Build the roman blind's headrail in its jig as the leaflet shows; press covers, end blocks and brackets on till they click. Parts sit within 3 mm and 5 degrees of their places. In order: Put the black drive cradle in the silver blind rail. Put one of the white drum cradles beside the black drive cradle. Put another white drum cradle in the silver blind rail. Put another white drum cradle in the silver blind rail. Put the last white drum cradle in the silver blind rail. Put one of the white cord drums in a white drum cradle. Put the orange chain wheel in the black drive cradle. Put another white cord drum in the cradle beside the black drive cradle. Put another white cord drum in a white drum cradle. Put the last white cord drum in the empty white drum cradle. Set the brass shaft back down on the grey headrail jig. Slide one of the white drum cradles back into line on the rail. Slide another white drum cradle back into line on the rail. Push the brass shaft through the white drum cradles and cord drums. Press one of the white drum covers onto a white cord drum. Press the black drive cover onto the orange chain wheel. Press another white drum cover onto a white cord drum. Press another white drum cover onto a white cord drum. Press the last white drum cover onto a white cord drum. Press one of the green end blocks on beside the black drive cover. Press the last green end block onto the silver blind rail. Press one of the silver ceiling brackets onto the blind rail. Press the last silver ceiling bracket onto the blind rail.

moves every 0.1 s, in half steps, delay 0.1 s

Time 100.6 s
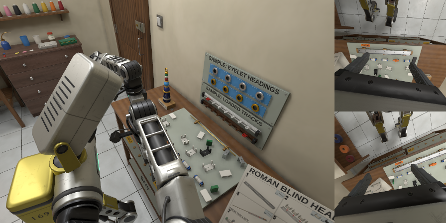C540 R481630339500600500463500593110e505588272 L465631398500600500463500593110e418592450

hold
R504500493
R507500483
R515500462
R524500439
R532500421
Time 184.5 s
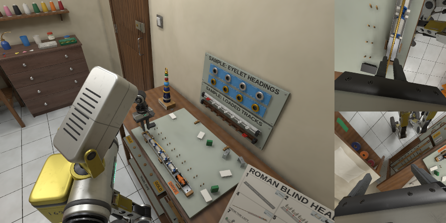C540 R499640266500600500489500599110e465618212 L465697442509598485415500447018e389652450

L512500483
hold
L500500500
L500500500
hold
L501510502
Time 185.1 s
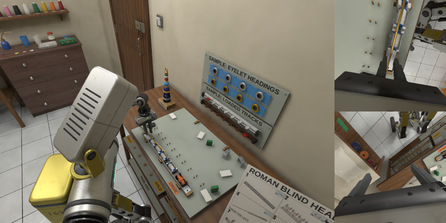C540 R499640266500600500489500599110e465618212 L468697437511598482416500446018e391652452

L501520502
L500524500
L500524500
L500514500
L500504500
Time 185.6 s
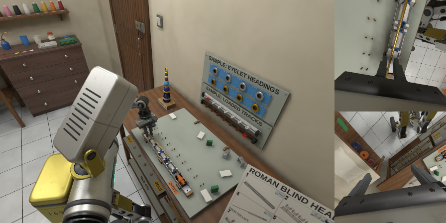C540 R499640266500600500489500599110e465618212 L469702437511598482416500446018e391651452

hold
L500500500500502500482
hold
hold
hold
hold
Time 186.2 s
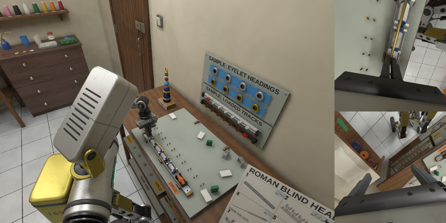C540 R499640266500600500489500599110e465618212 L469703437511598482415500447005e391651452

hold
L500486500503500500500e500504500
L500472500507500502500e508504504
L504456499517500512500e535490524
L512448498527500517500
L537460501523500512500
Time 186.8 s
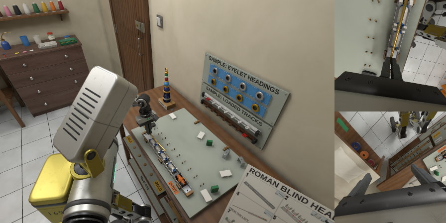C540 R499640266500600500489500599110e465618212 L469695437506599491415500447005e394651454

L562478504513500507500
L586490508507500502500
L602496508503500497500
L609500507502500496500
L610500509502500493500
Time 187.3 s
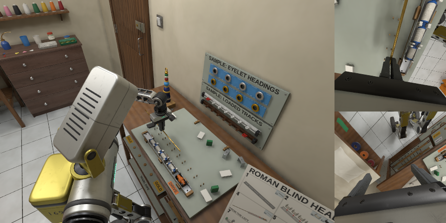C540 R499640266500600500489500599110e465618212 L490691438501600501415502447005e420641464

L611500510
L611498510502500496500e599472489
L610500509503500495500e594472483
L611498510e589476477
L611498510503500495500
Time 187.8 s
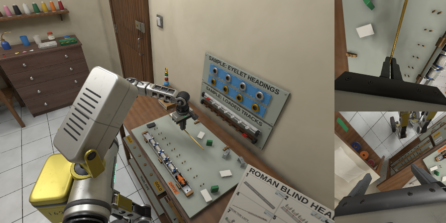C540 R499640266500600500489500599110e465618212 L521691440505600503415506447005e447633462

L611500510503500495500
L611500510502500493500
L610500511
L603506512503502495500
L588518511
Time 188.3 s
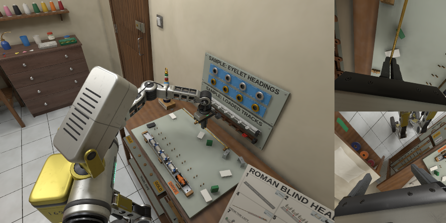C540 R499640266500600500489500599110e465618212 L551691442508600505416510447005e473631450

L558542507
L528562506
L509558505
L503542503
L500520503
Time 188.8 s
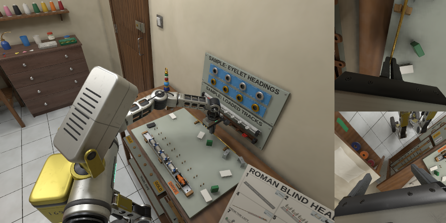C540 R499640266500600500489500599110e465618212 L562703443510599506415512448005e485638439

hold
hold
hold
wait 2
L500508500502498499500
L500514500
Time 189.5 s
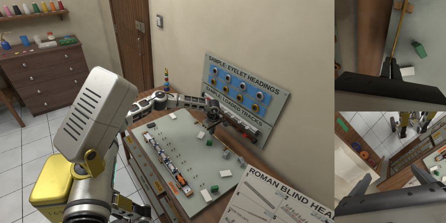C540 R499640266500600500489500599110e465618212 L562705443510599506416512448005e485639439

L500514500500498500500
L500508500500500500513
L500502500500500500500
hold
hold
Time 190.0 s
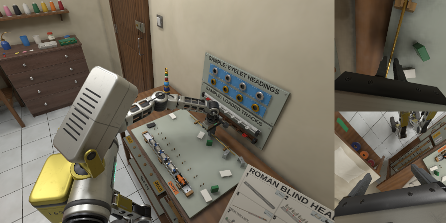C540 R499640266500600500489500599110e465618212 L562707443510599507416512447018e486640439

hold
hold
hold
hold
hold
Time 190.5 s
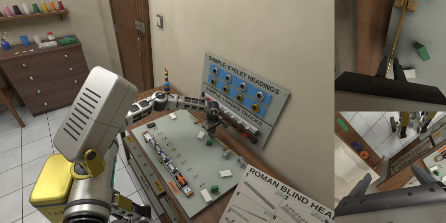C540 R499640266500600500489500599110e465618212 L562708443510599507416512447018e486640439

L500486500
L494468499
L477452498498500501500
L455448492498500501525e457464540
L427466490498500501500e436468554
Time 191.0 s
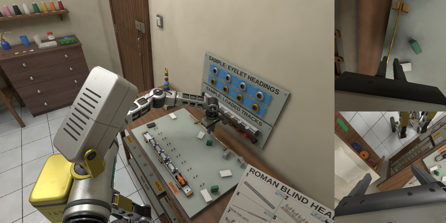C540 R499640266500600500489500599110e465618212 L559700443510599506416512447020e483637442

L403488486498500504500
L394500483497500505500
L391502483497500505500
L388502483
L388502483497500505500
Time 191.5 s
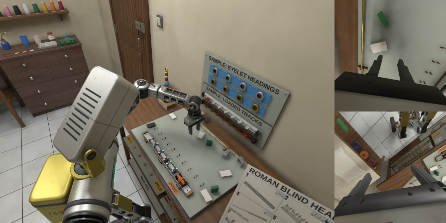C540 R499640266500600500489500599110e465618212 L532697439508600505416509447043e462633457

L388502483
L388502483497500505500
L388500483497502505500
L389500484497502505500
L389502484497500505500
